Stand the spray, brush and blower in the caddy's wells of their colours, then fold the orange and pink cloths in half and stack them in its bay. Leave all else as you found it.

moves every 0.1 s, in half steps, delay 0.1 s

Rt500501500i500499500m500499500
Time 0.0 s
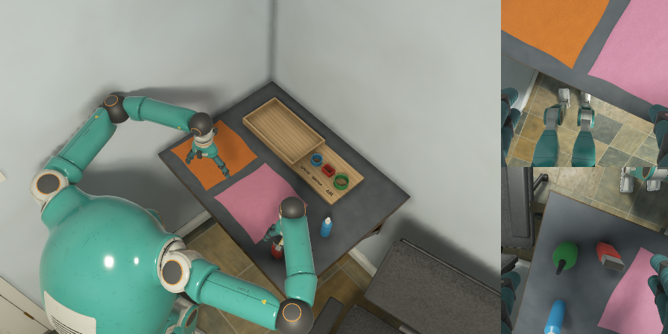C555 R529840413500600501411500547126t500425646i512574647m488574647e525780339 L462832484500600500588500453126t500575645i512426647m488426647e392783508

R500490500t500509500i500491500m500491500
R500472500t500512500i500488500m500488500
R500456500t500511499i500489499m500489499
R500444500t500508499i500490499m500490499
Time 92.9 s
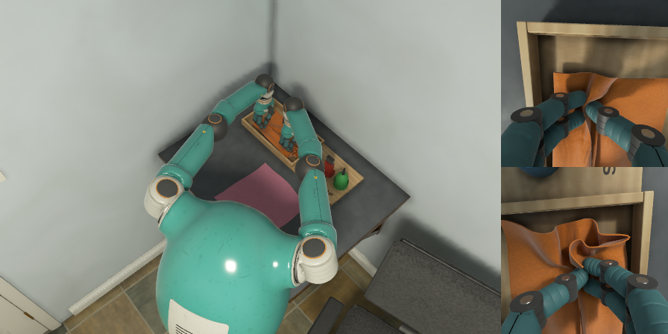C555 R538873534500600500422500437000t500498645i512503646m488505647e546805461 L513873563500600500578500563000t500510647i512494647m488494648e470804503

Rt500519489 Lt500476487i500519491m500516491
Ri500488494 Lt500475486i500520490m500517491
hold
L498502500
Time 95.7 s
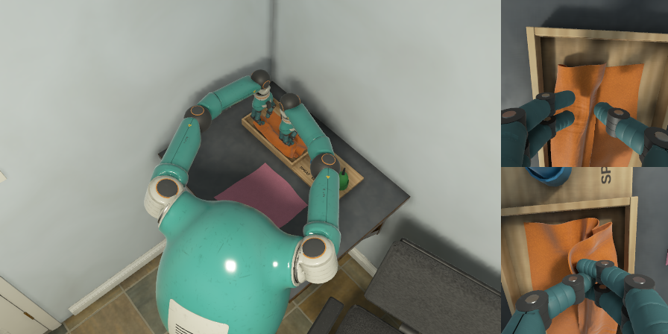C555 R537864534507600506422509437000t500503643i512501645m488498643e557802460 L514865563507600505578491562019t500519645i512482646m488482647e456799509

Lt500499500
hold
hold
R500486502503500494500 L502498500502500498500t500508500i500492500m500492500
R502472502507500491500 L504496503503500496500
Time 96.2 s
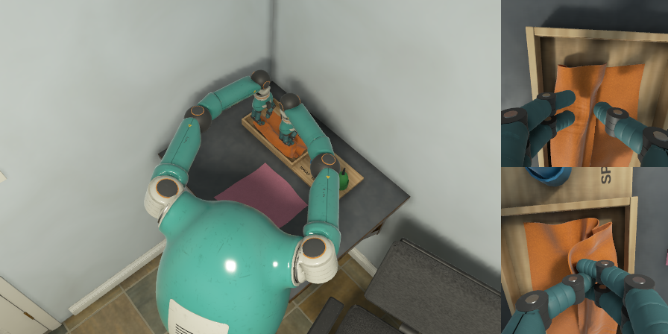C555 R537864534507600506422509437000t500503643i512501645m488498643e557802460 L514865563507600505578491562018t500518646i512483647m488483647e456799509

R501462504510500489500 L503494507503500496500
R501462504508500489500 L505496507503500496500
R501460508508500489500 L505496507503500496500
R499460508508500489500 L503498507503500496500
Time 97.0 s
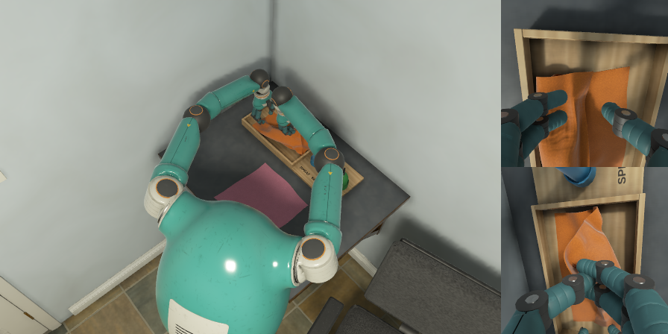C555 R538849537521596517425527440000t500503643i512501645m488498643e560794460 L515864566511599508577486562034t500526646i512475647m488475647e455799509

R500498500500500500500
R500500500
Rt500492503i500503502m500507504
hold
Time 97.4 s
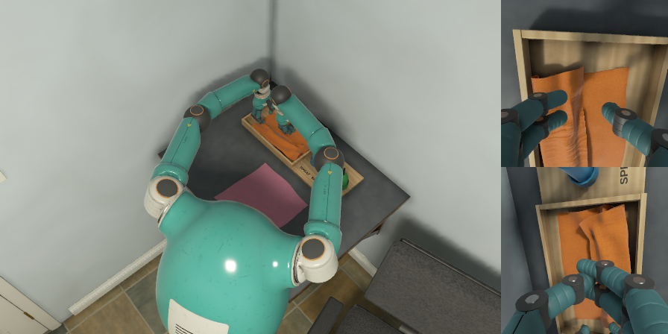C555 R538848537522596517425528440000t500503643i512501645m488498643e559793460 L515864566511599509577486562034t500526646i512475647m488475647e455799509

Ri500503501
Rt500494502m500506502
Rt500494502i500503501
Rt500493501m500507502
hold
Rt500494502
Rt500496502i500502501m500507503
Rt500496501
Rt500495501i500503501
Rm500508503
hold
R502504500t500494501i500505501m500509503 L500500498
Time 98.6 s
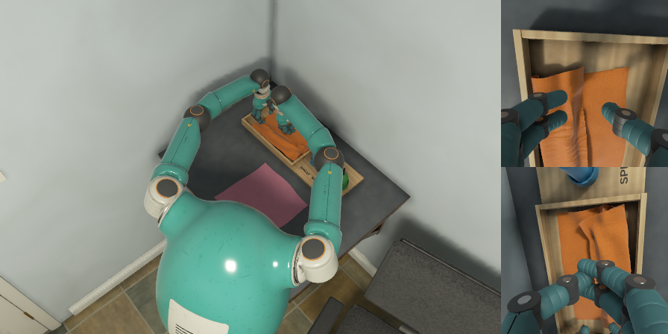C555 R538848537522596517425528440000t500499642i512501645m488498643e559793460 L515864566511599509577486562034t500526646i512475647m488475647e455799509

R510516498497500504500t500487502i500511502m500516504 L503502492
R515532496495500507500t500477503i500521503m500525505 L503506490500500502500
R505548493493500509500t500472503i500523503m500525505 L501510492
R491560491492500511500t500480502i500517501m500523503 L497510493498500502500
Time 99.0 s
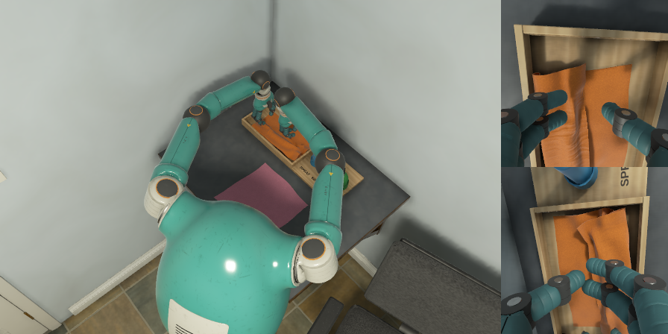C555 R540853537518597515424524439010t500485643i512514647m488511646e560795460 L516864564510599509577487562034t500526646i512475647m488475647e455799509

R489562492492500511500t500492501i500508500m500511501 L493512495497500504500
R495558495493500509500t500499501i500503500m500505500 L495514495497500504500
R500550498493500507500t500501501m500501500 L498518498497500504500
R500540500495500505500i500499499m500499499 L498520498497500504500
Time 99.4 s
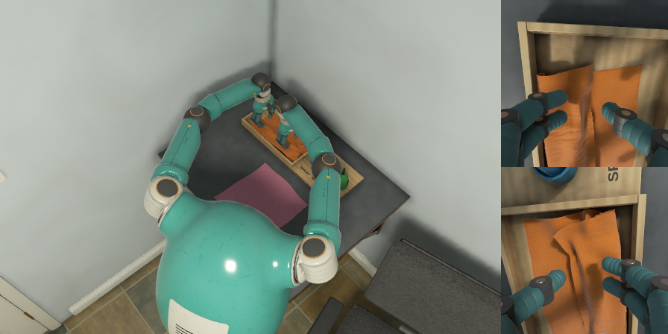C555 R538866535511599509423514438036t500473645i512525647m488526647e558802460 L515867563508599507578489562034t500526646i512475647m488475647e455800509

R500528502t500502500 L500520498
R500522500500500502500 L500520500498500502500
R500516500i500499500m500499500 L500516500
R502510502 L502512500500500500500
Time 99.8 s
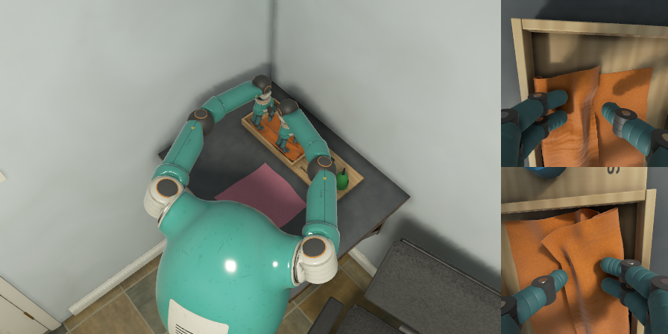C555 R538872535509599507423511438033t500474645i512524647m488525647e555805460 L515872563507600505578492562034t500526646i512475647m488475647e458802508

R505504505503500496500t500501500i500499500m500498500 L505504505503500496500
R509500507505500495500t500507498i500494498m500494498 L511500510505500495500
R513498510505500493500t500512496i500490497m500490497 L514498512507500493500
R514498512505500493500t500510497 L518498513507500491500
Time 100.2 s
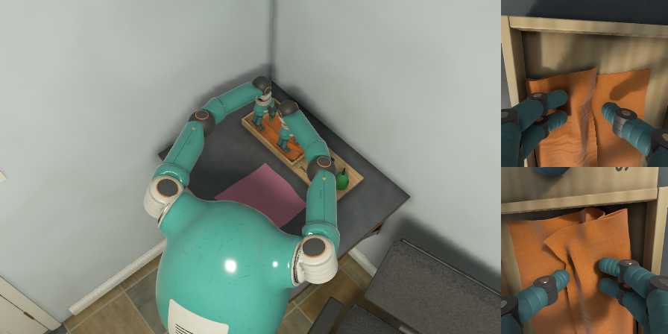C555 R539873536511599509423515438026t500478644i512521646m488521646e555806460 L516872564509599507577488562034t500526646i512475647m488475647e459803507

R516498513507500491500t500495502i500504501m500504501 L518498515508500489500
R516498513507500491500i500507502m500507502 L518496517508500489500
R516500513507500491500 L518496517508500489500
R516498515507500491500i500503501 L520498515510500489500
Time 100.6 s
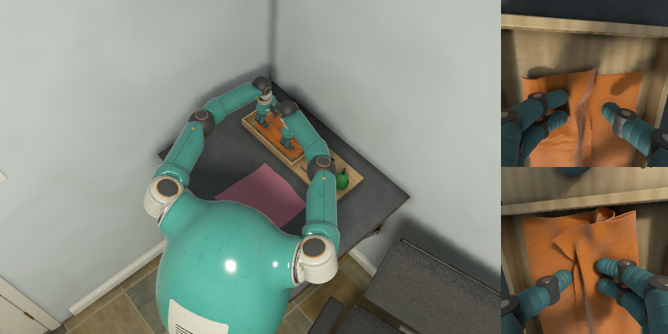C555 R543872539518597514424523439027t500478645i512521646m488521646e555805460 L520872568517598513576479561034t500526646i512475647m488475647e459804507

R516498513507500491500 L520500515510500489500
R516498513507500491500 L518498515508500489500
R516500513507500491500 L518498515507500491500
R514500512505500493500 L516498513507500491500
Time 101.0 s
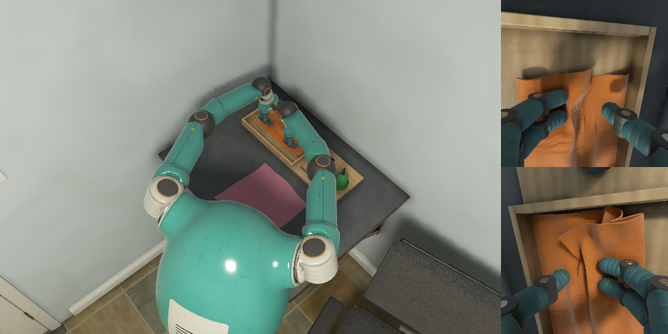C555 R546872542524595520426531440030t500476645i512523646m488523646e555805460 L524871571524595519574469560034t500526646i512475647m488475647e458805507

R507500505503500494500 L511500508
R502500502
R500500500
hold
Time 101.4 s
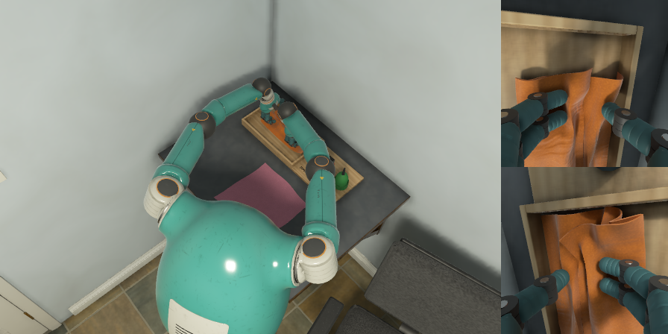C555 R548872543527594521427535441030t500476645i512523646m488523646e554805460 L526871573527594521573466559034t500526646i512475647m488475647e459805507

hold
hold
R500490500 L496490497
R500478500500500502500 L493480495
R495470491497500506500 L487470494497500504500
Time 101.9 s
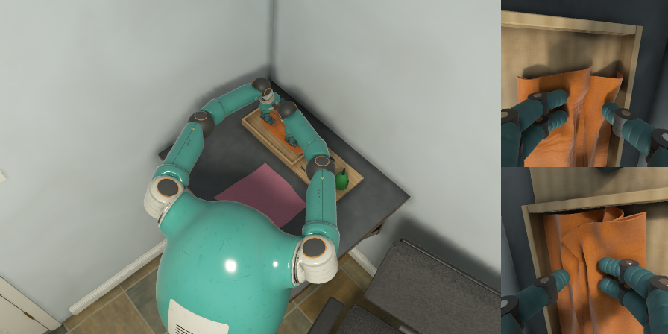C555 R548870543527594521427534441030t500476645i512523646m488523646e554805460 L526870572527594521573466559034t500526646i512475647m488475647e458805507

R487468480493500509500 L479470489493500509500
R480476471488500514500 L470474485487500516500
R477486464485500520500 L460486484485500520500
R477500464483500520500 L462500484483500520500
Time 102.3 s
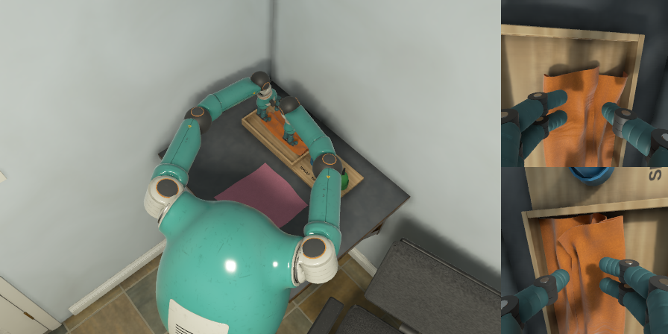C555 R545865538519597515425524439030t500476645i512523646m488523646e559801460 L520864570519597515576476561034t500526646i512475647m488475647e456801509

R483506469485500516500 L468508485485500516500
R489508482492500511500 L481508489492500511500
hold
hold
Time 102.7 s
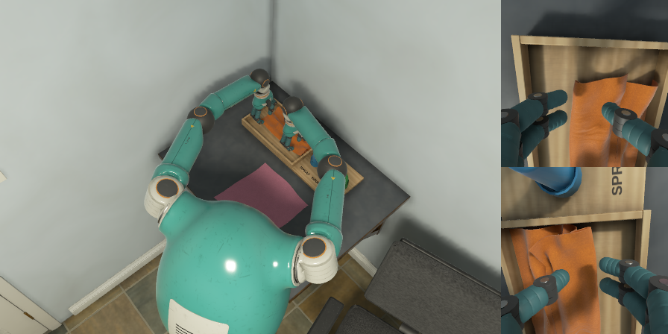C555 R541866533509599508423512438030t500476645i512523646m488523646e563803459 L514865567509599508577488562034t500526646i512475647m488475647e458800508

hold
R503514494498500500500 L507514493497500504500
R506528489498500502500 L515528484493500507500
R505534491495500503500 L512534486493500507500
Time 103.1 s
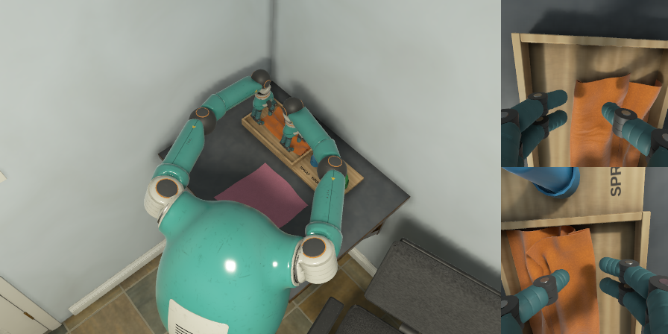C555 R541868532509599507423511438030t500476645i512523646m488523646e563803459 L515867566507600506577490562034t500526646i512475647m488475647e460800508

R502528498495500505500 L505530497495500505500
R498524500 L498524500497500504500
R500518500 L500516498
R500510500500500500500 L500508500500500502500
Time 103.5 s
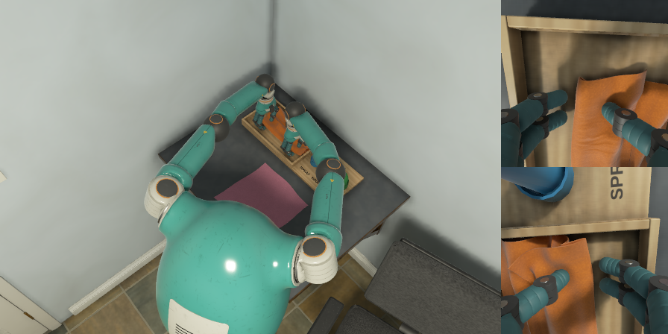C555 R542874531506600504422507437030t500476645i512523646m488523646e562806458 L516873565504600503578495563034t500526646i512475647m488475647e471804503

hold
hold
hold
Rt500503500i500497500m500497500 Lt500495500i500505500m500505500
R498502500t500504500i500496500m500496500 L498502500t500494500
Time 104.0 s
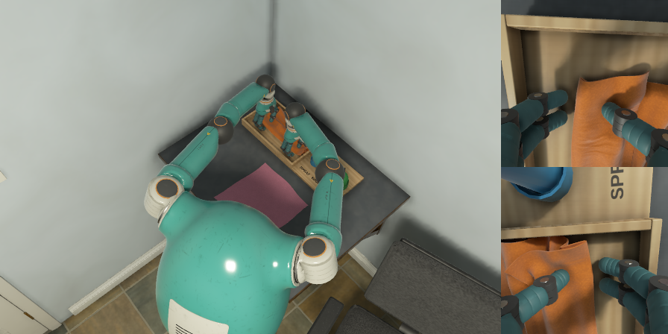C555 R542874531506600504422507437030t500476645i512522646m488522646e562807458 L516874564503600502578496563034t500526646i512475647m488475647e474804501

R498502498t500504500 Lt500494500i500506500m500505500
R498500498500500500500t500504500i500496500m500496500 L496502499t500494500i500505500m500505500
R498500498t500504501i500496501m500497501 Lt500494500i500505500m500505500
Rt500504501i500496501m500497501 L496500497t500494500i500505500m500505500
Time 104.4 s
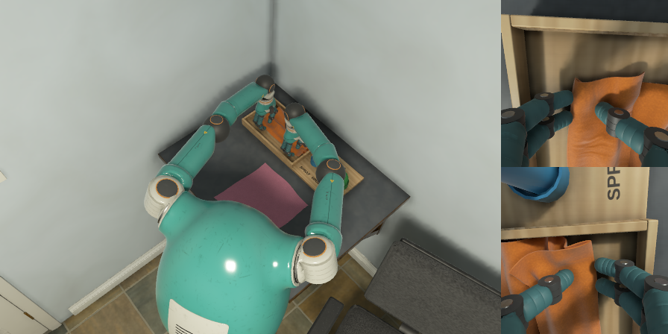C555 R541874531506600504422507437020t500481645i512518646m488518646e562807458 L516874564503600502578496563020t500518646i512482647m488481647e471804503

R496500497t500505500i500496500m500496500 Lt500494500i500505500m500505500
Rt500506500i500495500m500495500 L496500499t500494500i500505500m500505500
R498502498t500506500i500495500m500495500 L498500498t500494500i500505500m500505500
R498500498t500506500i500495500m500495500 L496500497t500494500i500506500m500506500
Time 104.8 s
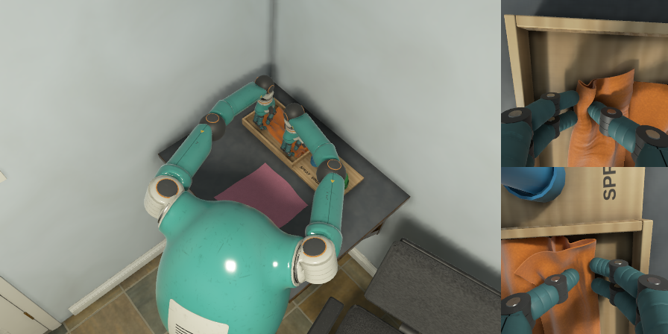C555 R541874530506600504422507437009t500487646i512513647m488513647e563807458 L515874564503600502578496563008t500512646i512487647m488486647e468804504

Rt500506500i500495500m500495500 Lt500493499i500506499m500506499
R496502499t500506500i500495500m500495500 L496502499t500497499i500506500m500507499
R496502497t500506500i500495500m500495500 L496502497i500506500m500503499
R496502497t500502499i500494500m500494500 Li500505500
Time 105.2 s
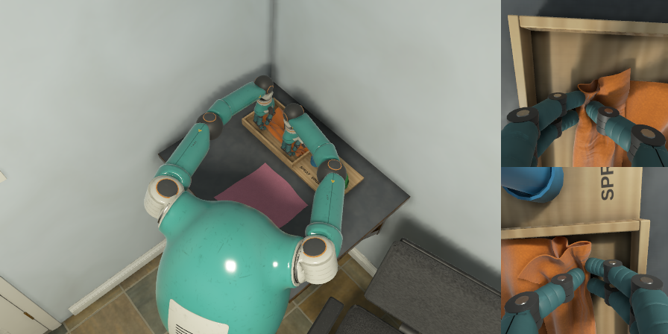C555 R540874530506600504422507437000t500491647i512508647m488509647e563807458 L514874563503600502578496563003t500511647i512493647m488488648e465804505

R498504498i500493499m500493499 L498502498i500506499
R496504497i500492499m500492499 L498502500t500488495i500506497m500510497
Rt500509496i500494497m500495497 L498502500t500480491i500511494m500516494
Rt500518492i500489494m500490494 Lt500475486i500515491m500520491
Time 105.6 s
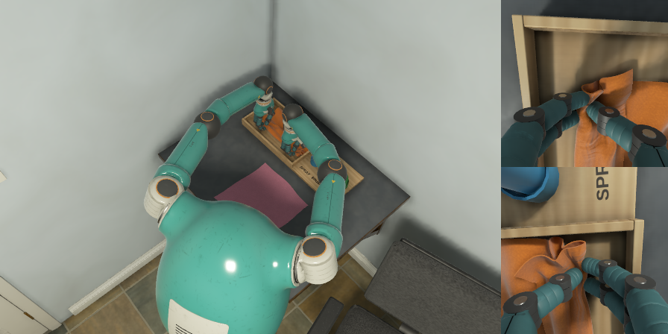C555 R539874530506600504422507437000t500489647i512505648m488505648e563807458 L514874563503600502578496563000t500510647i512497647m488489648e463804506

Rt500526487i500484491m500484491 Lm500516492
Rt500527486i500482491m500482491
Rt500524487i500483491 Lt500479488i500516492
hold
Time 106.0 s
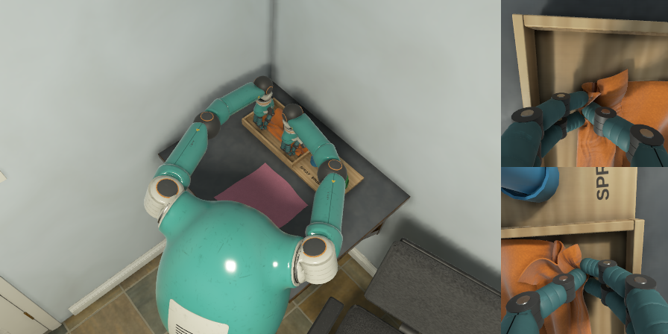C555 R539874530506600504422507437000t500493646i512504647m488506647e563807458 L514874563503600502578496563000t500507645i512496646m488494646e463804506

hold
R502496500498500502500 L500494500
R504488503 L498488500502500498500
R503478505 L500478500503500496500
R500470502502500498500 L498470500503500496500
R500462502505500495500 L502462498505500495500
